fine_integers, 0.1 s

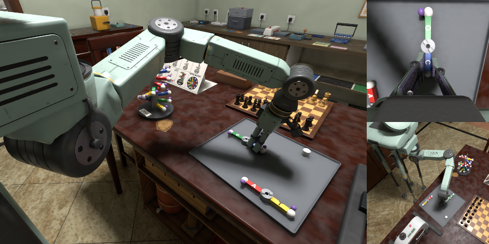R 675 -243 30, 8 24 -97, 95 -31 0, 13. Base. Camera 107 -290 461, 72 42 -56, 51 -86 1
67508,-24314,2952,-24135,-17447,-3086,1314,0,0,0

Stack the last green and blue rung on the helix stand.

67508,-24314,3351,-24137,-17447,-3090,34,-23,7,0
